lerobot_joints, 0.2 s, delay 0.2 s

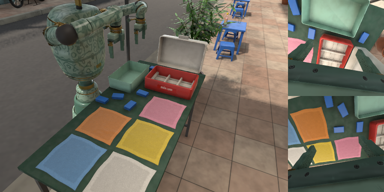R joints 115 36 -89 113 -110 117 -141, 392 -127 392, 0 0 -100, 0 100 0, 110. L joints 108 54 -87 123 144 -119 111, 381 218 353, 0 0 -100, 0 100 0, 110. Torso joints 373. Base. Camera 956 -1048 854, -31 75 -59, 92 40 2
{"right_j1.pos": 115.0, "right_j2.pos": 36.1, "right_j3.pos": -88.7, "right_j4.pos": 113.4, "right_j5.pos": -109.5, "right_j6.pos": 117.2, "right_j7.pos": -140.9, "right_grip.pos": 100, "left_j1.pos": 108.5, "left_j2.pos": 53.9, "left_j3.pos": -87.4, "left_j4.pos": 122.8, "left_j5.pos": 144.3, "left_j6.pos": -119.4, "left_j7.pos": 110.6, "left_grip.pos": 100, "t1.pos": 372.9, "forward.pos": 0.0, "left.pos": 0.0, "turn_left.pos": 0.0}

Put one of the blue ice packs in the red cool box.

{"right_j1.pos": 115.1, "right_j2.pos": 36.1, "right_j3.pos": -88.7, "right_j4.pos": 113.6, "right_j5.pos": -109.5, "right_j6.pos": 117.3, "right_j7.pos": -140.8, "right_grip.pos": 100, "left_j1.pos": 108.5, "left_j2.pos": 53.9, "left_j3.pos": -87.4, "left_j4.pos": 122.9, "left_j5.pos": 144.3, "left_j6.pos": -119.4, "left_j7.pos": 110.6, "left_grip.pos": 100, "t1.pos": 372.9, "forward.pos": 23.0, "left.pos": 0.1, "turn_left.pos": -1.1}
